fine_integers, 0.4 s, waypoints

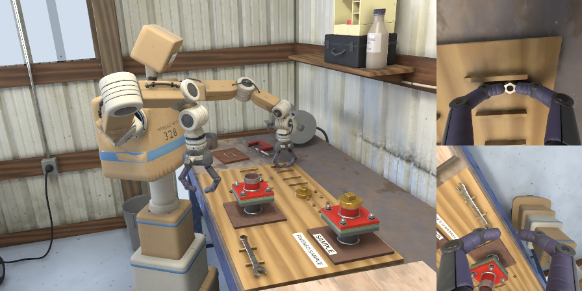R 301 -303 242, 0 0 -100, -100 0 0, 24, tips 0 -21 130, 0 20 130. L 429 489 14, 0 0 -100, 88 47 0, 14, tips 0 17 130, 0 -14 131. Base. Camera 713 -1279 740, -32 89 -32, 95 31 -7
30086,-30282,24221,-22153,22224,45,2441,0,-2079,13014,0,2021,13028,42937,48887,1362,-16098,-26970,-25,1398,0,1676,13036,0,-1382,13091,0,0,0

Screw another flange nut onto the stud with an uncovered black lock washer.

30102,-30295,24209,-22154,22224,49,2450,0,-2083,13006,0,2032,13020,42907,48884,1203,-16027,-26963,-34,0,0,1286,12707,0,-710,12727,-2,8,-11
